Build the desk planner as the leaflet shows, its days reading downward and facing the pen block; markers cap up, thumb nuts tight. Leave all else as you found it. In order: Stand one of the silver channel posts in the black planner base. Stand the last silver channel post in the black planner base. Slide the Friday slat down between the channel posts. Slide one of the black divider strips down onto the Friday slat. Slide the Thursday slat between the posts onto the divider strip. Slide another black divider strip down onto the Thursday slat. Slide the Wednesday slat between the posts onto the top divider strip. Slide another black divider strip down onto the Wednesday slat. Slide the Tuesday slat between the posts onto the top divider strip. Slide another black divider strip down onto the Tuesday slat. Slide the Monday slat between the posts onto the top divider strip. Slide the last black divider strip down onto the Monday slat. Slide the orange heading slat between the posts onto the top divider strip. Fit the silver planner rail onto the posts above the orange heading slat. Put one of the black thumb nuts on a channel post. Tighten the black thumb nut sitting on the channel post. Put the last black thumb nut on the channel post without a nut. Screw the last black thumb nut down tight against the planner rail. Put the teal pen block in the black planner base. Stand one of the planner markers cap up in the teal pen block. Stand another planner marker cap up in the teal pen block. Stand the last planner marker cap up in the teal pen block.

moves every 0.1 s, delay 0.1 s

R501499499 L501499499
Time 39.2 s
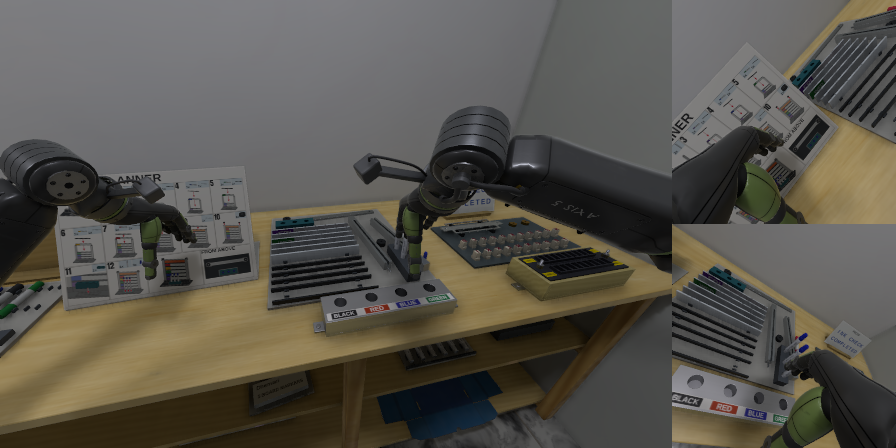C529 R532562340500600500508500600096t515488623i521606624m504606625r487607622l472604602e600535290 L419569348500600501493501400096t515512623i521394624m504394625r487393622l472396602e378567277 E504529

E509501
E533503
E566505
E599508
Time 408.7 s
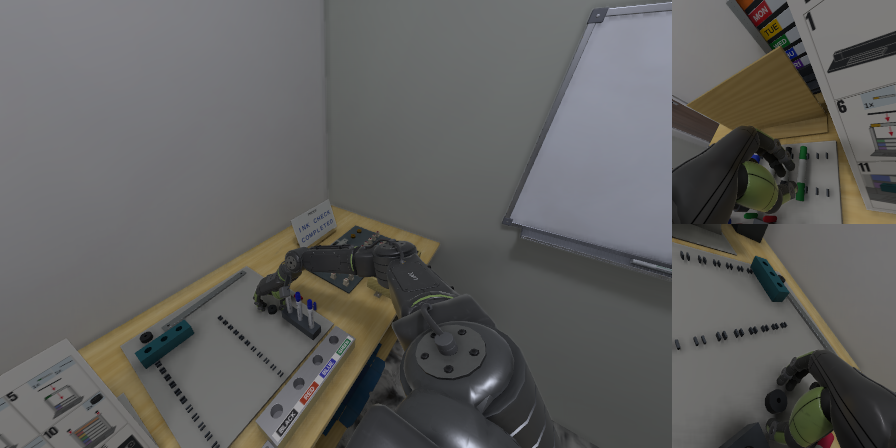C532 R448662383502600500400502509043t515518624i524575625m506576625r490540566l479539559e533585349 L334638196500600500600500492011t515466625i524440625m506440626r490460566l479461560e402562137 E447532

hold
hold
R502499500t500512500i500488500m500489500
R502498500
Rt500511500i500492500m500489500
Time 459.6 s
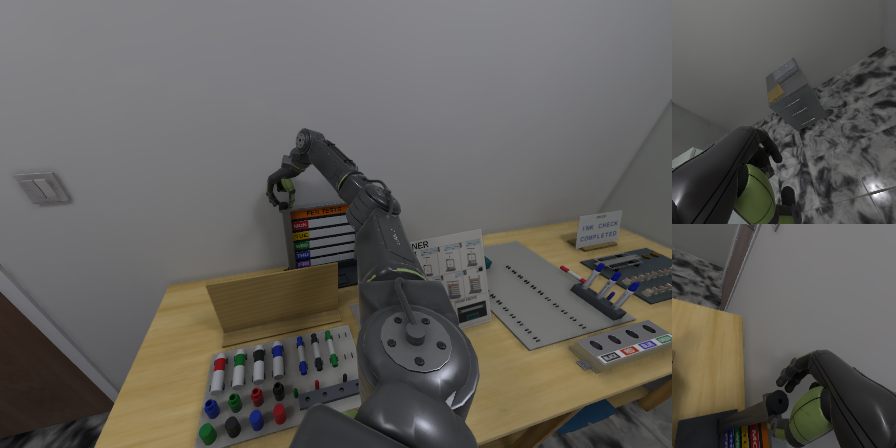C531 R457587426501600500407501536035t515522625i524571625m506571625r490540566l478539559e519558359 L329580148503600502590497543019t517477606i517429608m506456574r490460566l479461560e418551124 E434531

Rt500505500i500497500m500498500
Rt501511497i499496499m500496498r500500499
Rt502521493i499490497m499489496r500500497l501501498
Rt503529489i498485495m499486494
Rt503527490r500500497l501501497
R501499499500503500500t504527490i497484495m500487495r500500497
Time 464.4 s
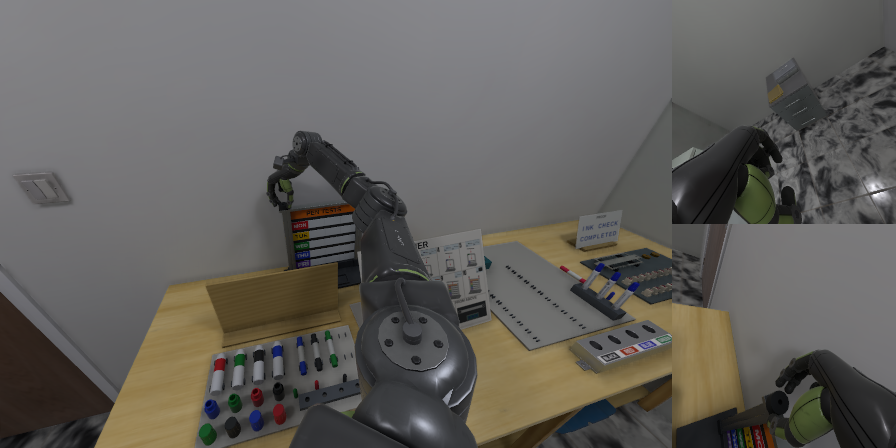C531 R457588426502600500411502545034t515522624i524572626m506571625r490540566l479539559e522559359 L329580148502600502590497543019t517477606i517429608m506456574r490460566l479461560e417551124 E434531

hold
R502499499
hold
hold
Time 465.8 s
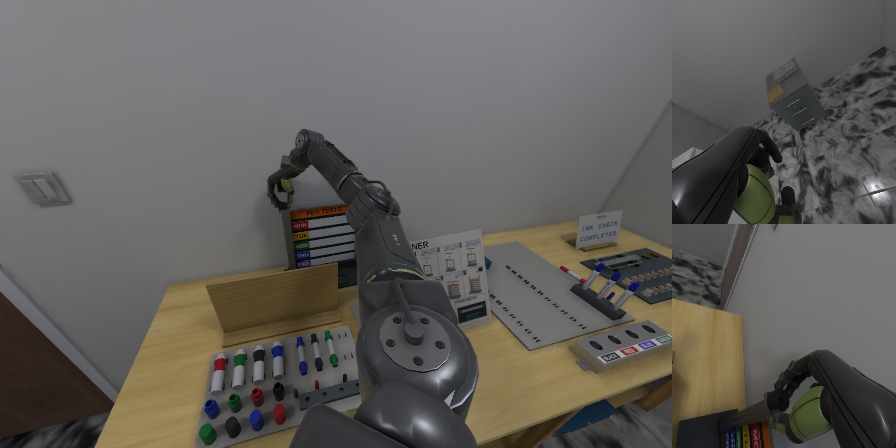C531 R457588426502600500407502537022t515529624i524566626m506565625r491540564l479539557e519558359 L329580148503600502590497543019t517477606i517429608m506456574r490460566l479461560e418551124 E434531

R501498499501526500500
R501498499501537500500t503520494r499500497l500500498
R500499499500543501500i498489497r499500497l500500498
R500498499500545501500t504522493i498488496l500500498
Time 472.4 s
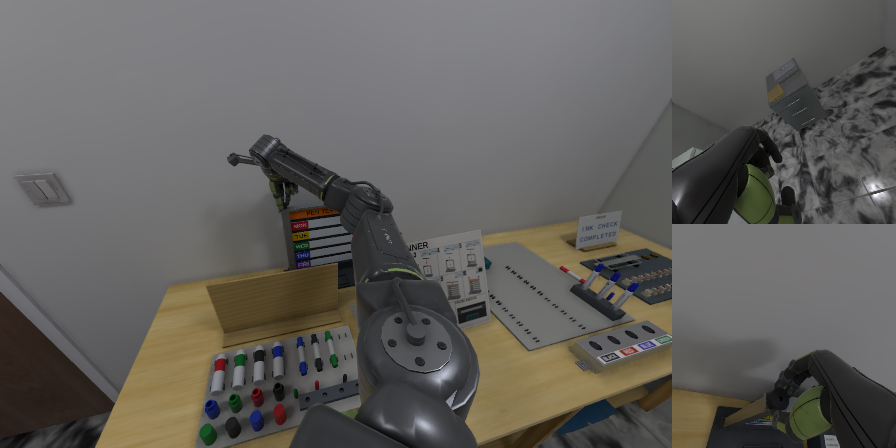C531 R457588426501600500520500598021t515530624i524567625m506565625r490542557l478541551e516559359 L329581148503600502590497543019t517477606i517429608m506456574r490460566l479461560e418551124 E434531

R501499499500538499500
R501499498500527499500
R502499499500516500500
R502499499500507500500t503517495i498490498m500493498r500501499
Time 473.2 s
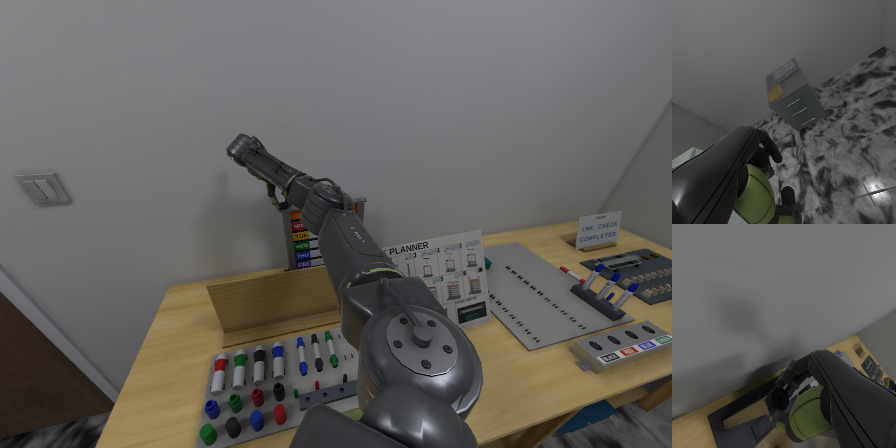C531 R457588426502600501567499575022t515529624i524567625m506565625r490543556l478541551e496556356 L329581148502600502590497543019t517477606i517429608m506456574r490460566l479461560e418551124 E434531

Rt501507498i499496499m500497499
Rt500501500i500499500m500499500
Rt500498500i500502500m500502500
Rt500497500i500504500m500504500
R501499500t500495500i500506500m500506500r500499502l500499502
Rt500495500i500503500m500505500r500499504l500499503
Rt500497500i500500499r500498507
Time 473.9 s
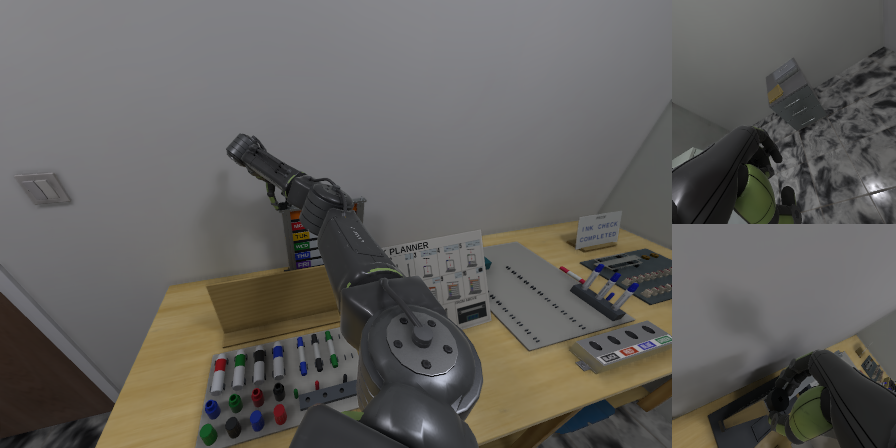C531 R457588426502600500567499575030t515525625i524571626m506569625r490542556l478541551e495556356 L329581148503600502590497543019t517477606i517429608m506456574r490460566l479461560e418551124 E434531

Ri500499500r500499506l501499505
R502499499500497500500i500499500m501500500
R502499499500490500500r500500502l500500503
R501499499499480500500r500500502l500500502
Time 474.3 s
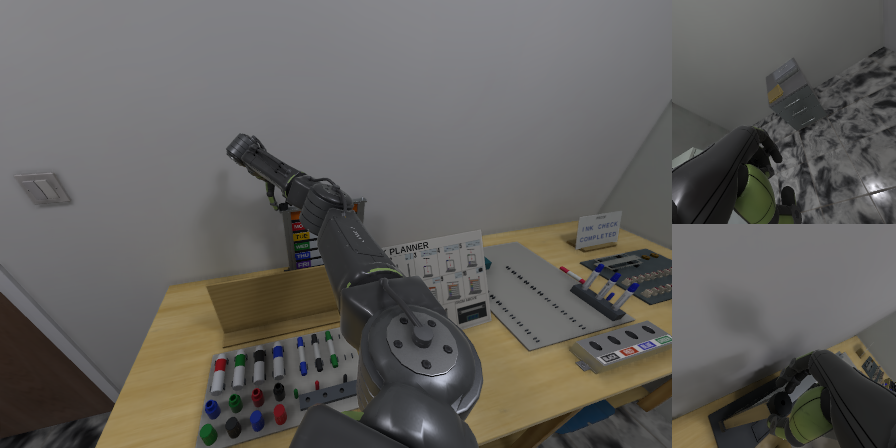C531 R457588426502600500565499576035t515522625i524572625m506572625r490541563l479540557e496556356 L330581148503600502590497543019t517477606i517429608m506456574r490460566l479461560e418551124 E434531

R501499499499469500500r500500502e537504507 Le500500501
R502499499500460501500
R502499499500456501500l500500501
R501498499499455500500
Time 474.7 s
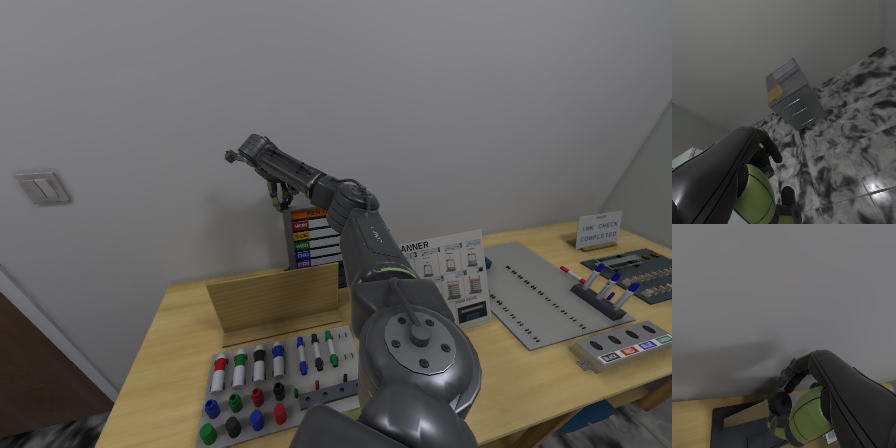C531 R457588426502600500527499596034t515522625i524571625m507572625r490541566l479539559e512558359 L330580148503600502590497543019t517477606i517429608m506456574r490460566l479461560e418551124 E434531

R500498499499455500500
R500498499500454501500
R501498500500454501500
R502499500500455501500
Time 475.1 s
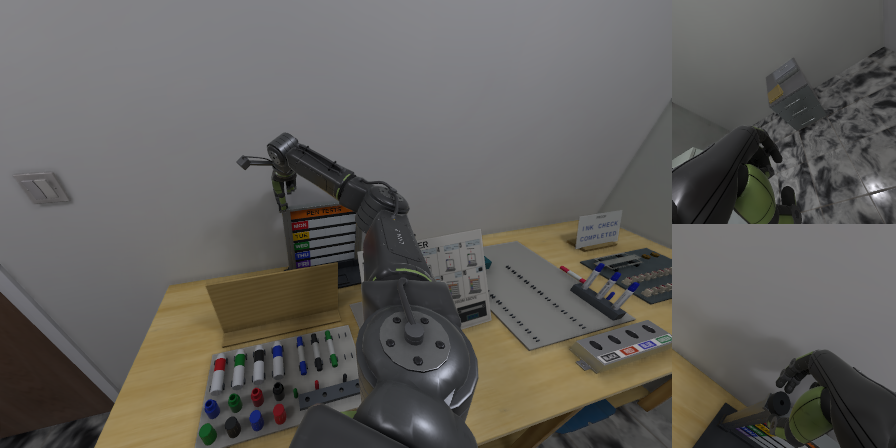C531 R457588426502600500460501592034t515522625i524571625m507572625r490541566l478540559e525559359 L329580148503600502590497543019t517477606i517429608m506456574r490460566l479461560e418551124 E434531

R501498500499457501500
R501498499500463501500
R500499499500473501500
R500499499500484500500
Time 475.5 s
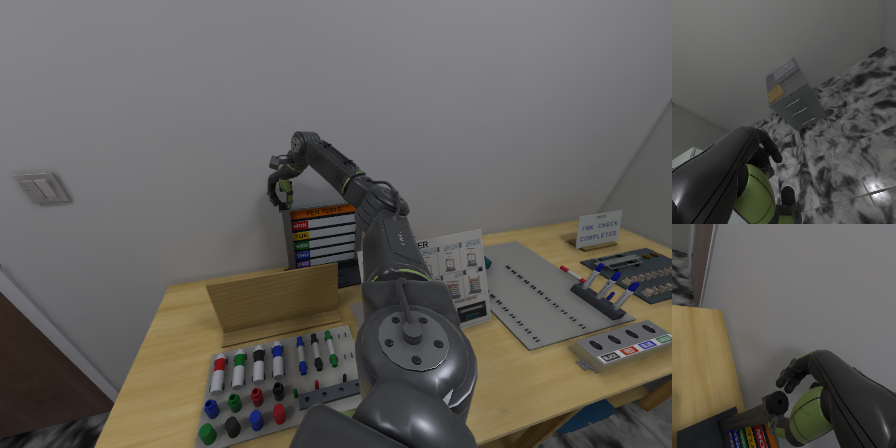C531 R457587426501600500414501551034t515522625i524571625m507572625r490541566l478540559e523559359 L329580148502600502590497543019t517477606i517429608m506456574r490460566l479461560e417551124 E434531

hold
R502498499501499500500
hold
hold
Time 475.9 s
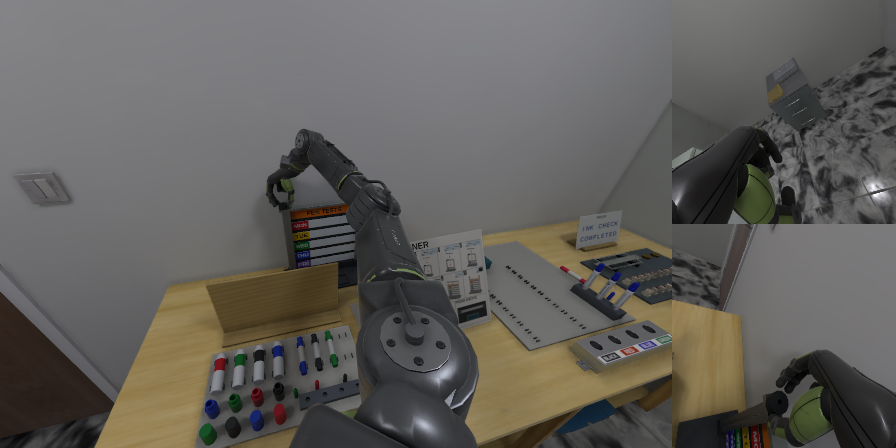C531 R457587426501600500407501538034t515522625i524571625m507572625r490541566l478540559e520558359 L329580148503600502590497543019t517477606i517429608m506456574r490460566l479461560e418551124 E434531

hold
Rt500506500i500495500m500496500
hold
Rt500506500i500495500m500495500
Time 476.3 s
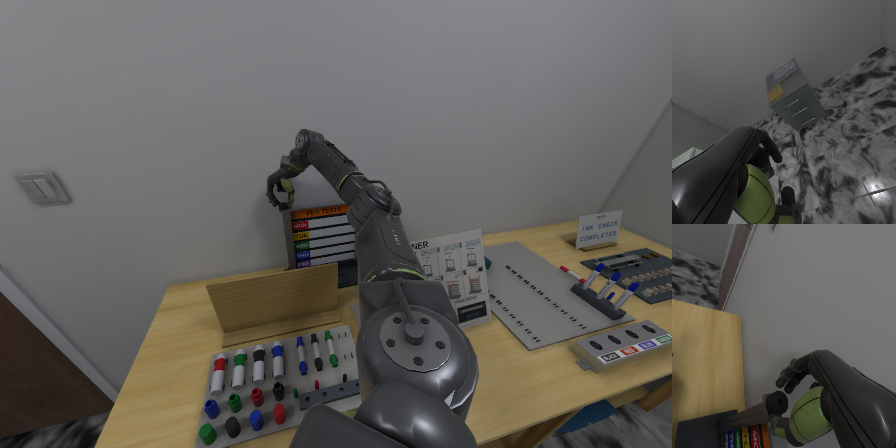C531 R457587426501600500407501538032t515523625i524570625m507571625r490541566l478540559e519558359 L329580148502600502590497543019t517477606i517429608m506456574r490460566l479461560e418551124 E434531

Rt500501500i500496500m500495500
Rt500505499i500498500m500499500
Rt501516495i499494498m499496498r500500498l501500498
Rt503526491i498490496m499492496r500500497
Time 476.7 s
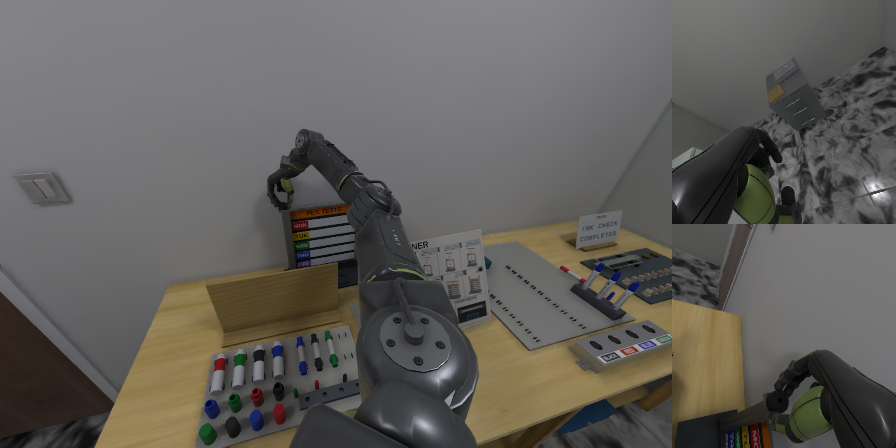C531 R457587426501600500407501538025t515526625i524566626m507566625r490541566l478540559e519558359 L329580148503600502590497543019t517477606i517429608m506456574r490460566l479461560e418551124 E434531

Rt503526491i498487496m499490496l501500497
Rt503525491i498486496m500489496r500500497
R501498498500506500500i498485496r500500497l500500498
R501498498500514500500r500500497l500500498e513499500
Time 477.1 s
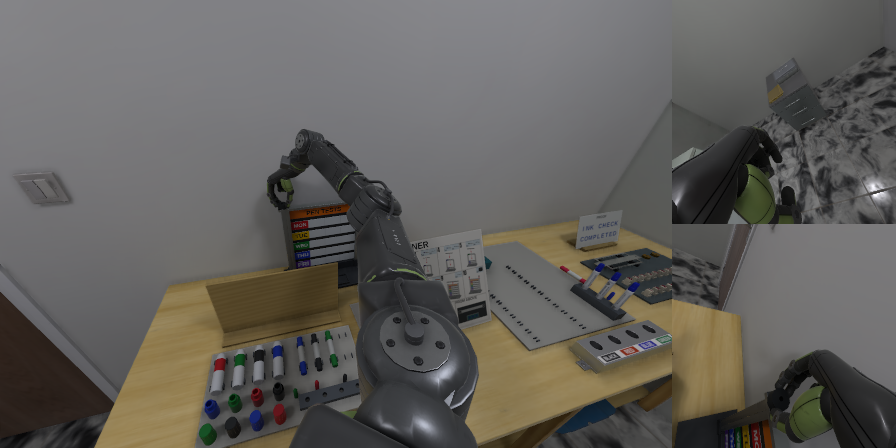C531 R457588426501600500407501538021t515530624i524567625m506566625r490540563l479540556e520558359 L329580148503600502590497543019t517477606i517429608m506456574r490460566l479461560e418551124 E434531

R501499499500526500500t503523492i498487496m500490496r500500497l500500498 Le499503501
R501499499500536500500t503518494i498490497m500493497l500501498
R500499499500542500500t503517494i498491497r500501497l500501498
R499499499500545500500t504519494i498490497l500501498
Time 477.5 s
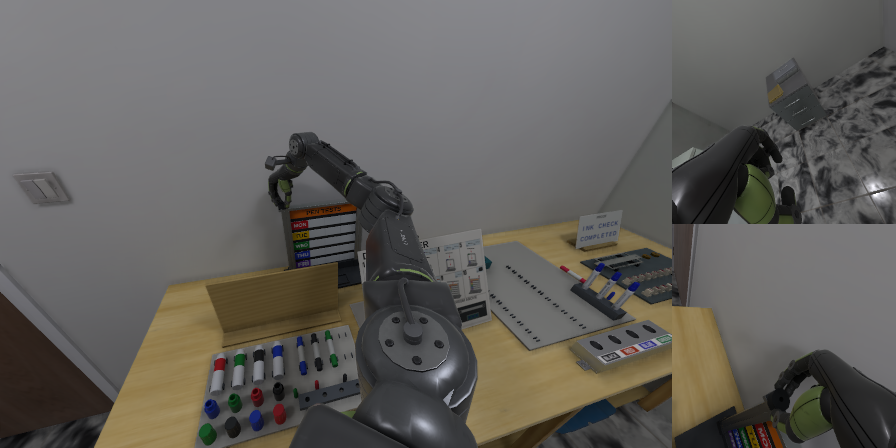C531 R457587426502600500427501569022t514529624i524566625m506566625r490540559l479540554e526558359 L329580148503600502590497543019t517477606i517429608m506456574r490460566l479461560e417551124 E434531

R499499499500546500500t504521493i499489497m499491497l500501498e486497502
R500499499501546500500t505527490i498486496m499489496r499501499
R501499500501546500500t505528489i498485495m500488495l500501499
R501499500500545500500t505529489i498484495m500487495r499501499
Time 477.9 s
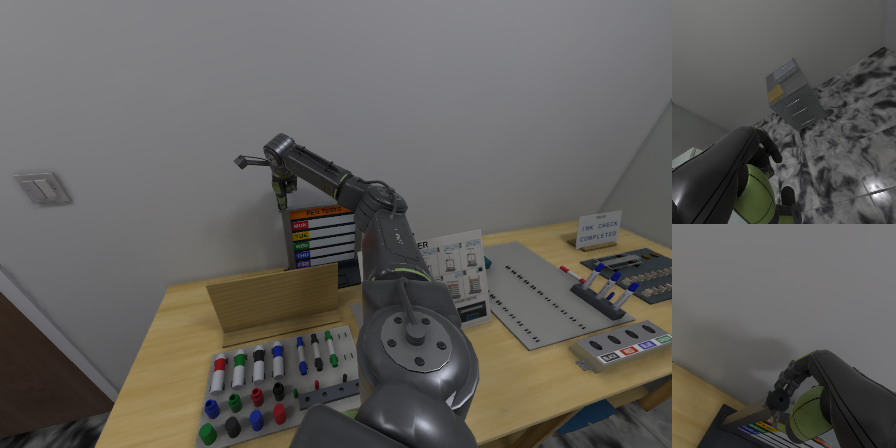C531 R457588426502600500487500599021t514529624i524566625m506565624r490541557l478541551e521558359 L329580148502600502590497543019t517477606i517429608m506456574r490460566l479461560e417551124 E434531

R501499499500545500500t505528490r500501499
R501499499500543500500
R501499499500533500500t505525491i497486496m499489496
R501499498499521500500t505523492i497488496m500490496r500501500
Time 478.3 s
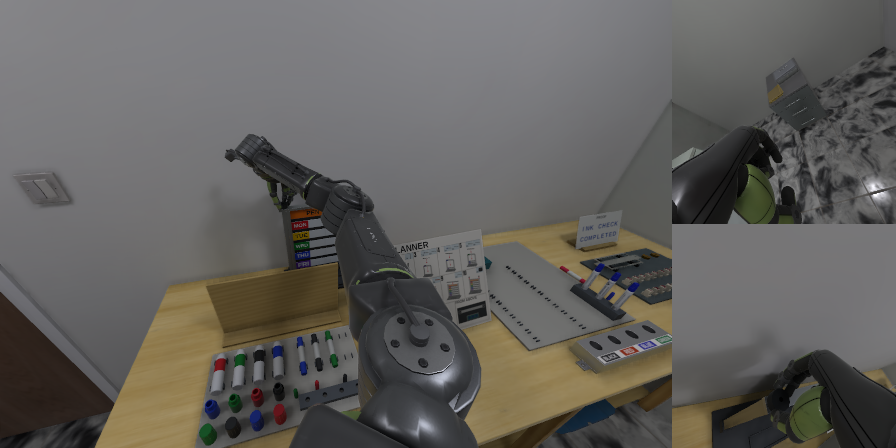C531 R457588426501600501550499587021t514530624i525565625m506565624r490542556l478542551e503557358 L329581148503600502590497543019t517477606i517429608m506456574r490460566l479461560e418551124 E434531

R502499498499511500500t505520494i497489497m500492497
Rt504514496i498492497m500495498
Rt503513497i498492498
hold
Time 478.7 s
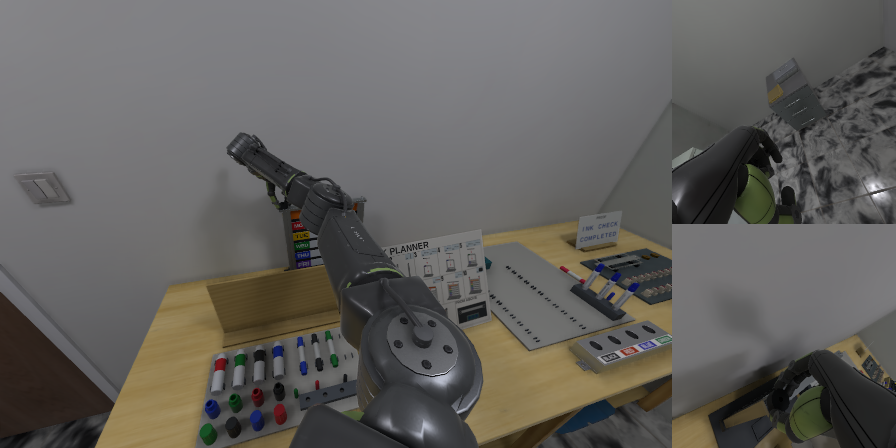C531 R457587426501600500567499575022t515529624i524566625m506565625r490543556l478542551e496556356 L330581148503600502590497543019t517477606i517429608m506456574r490460566l479461560e418551124 E434531

Rt503516495i498490497m500494498
Rt503514496i499492498m500495498
Rt501505499i500497499m500498499
Rt500499500i500501500m500501500
Rt500497500i500503500m500503500
Rt500495500i500505500m500505500
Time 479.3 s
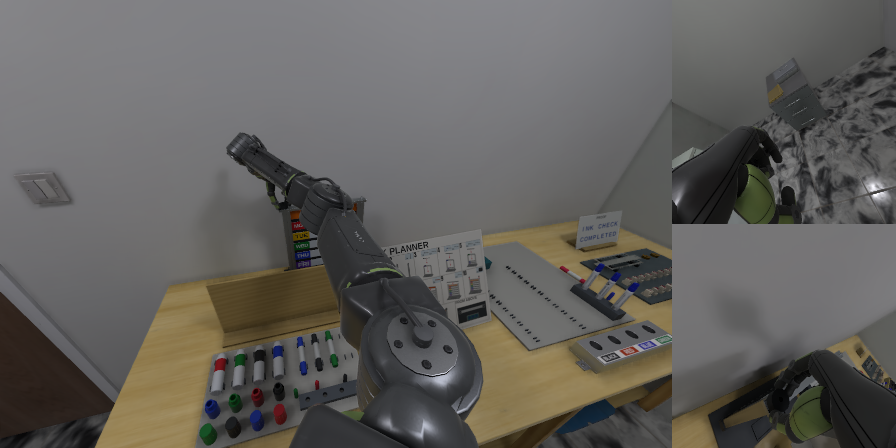C531 R457587426501600500566499575025t514527624i524567625m506567625r490543556l478542551e496556356 L329581148503600502590497543019t517477606i517429608m506456574r490460566l479461560e418551124 E434531

hold
Rt500496500i500502500m500502500r500498502l500499502
Rt500498500r500497504
Rm500500501r500498507l501498506
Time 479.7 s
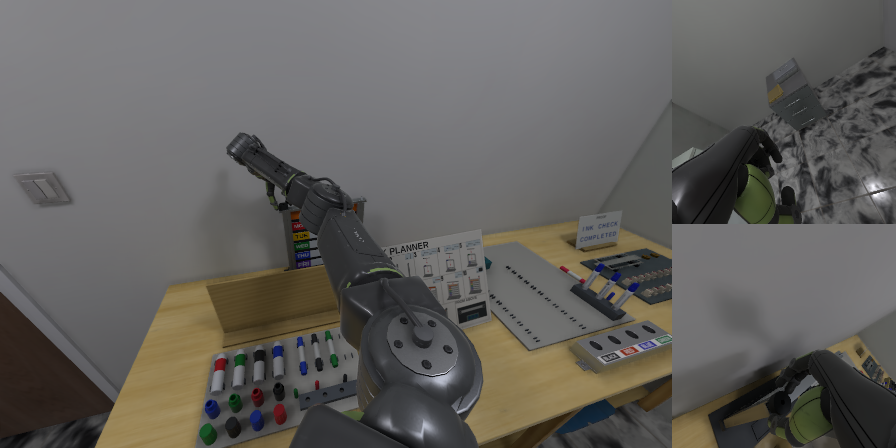C531 R457588426501600500566499575034t514522624i524571625m506571625r490542557l478541552e496556356 L329581148503600502590497543019t517477606i517429608m506456574r490460566l479461560e418551124 E434531

R501499499500494500500t501500500l500499503
R501499499500486500500r500499503e519502504
R501499500500474500500r500500502l501499503
R502499500500464500500r500500502
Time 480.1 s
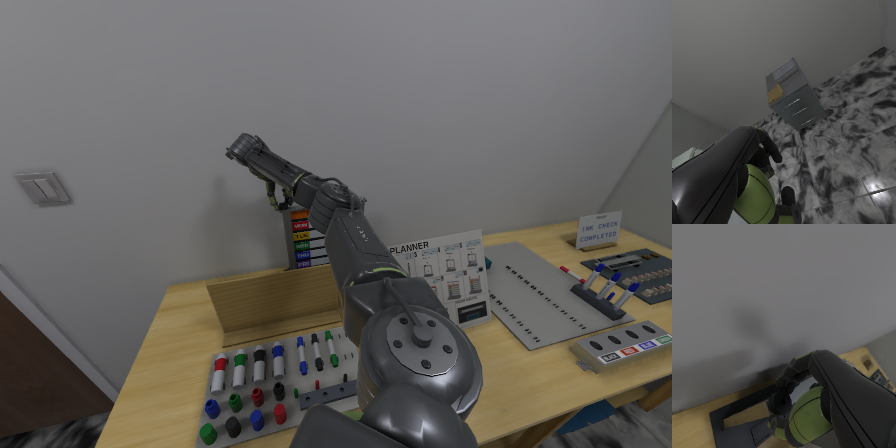C531 R457587426502600500554499584034t515522624i524571625m506571626r490540563l478540556e500556357 L330581148503600502590497543019t517477606i517429608m506456574r490460566l479461560e418551124 E434531

R502499499500458501500r500500502
R501498499499455501500r500500502l500500502
R501498499499455500500l500500501
R500498499500455501500
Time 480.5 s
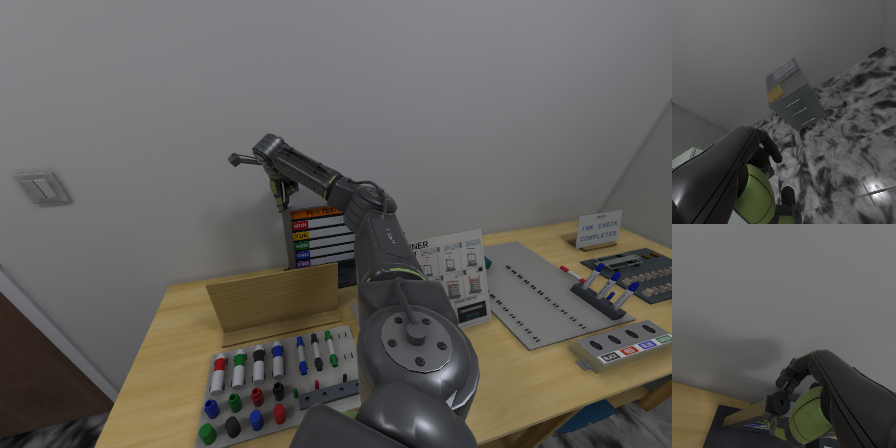C531 R457587426502600500493500600034t515522624i524571625m506571626r490540566l479539559e517559359 L329580148502600502590497543019t517477606i517429608m506456574r490460566l479461560e417551124 E434531

R500498499500455501500
R501499500500455501500e511497500
R502499500500456501500
R501498500500459501500
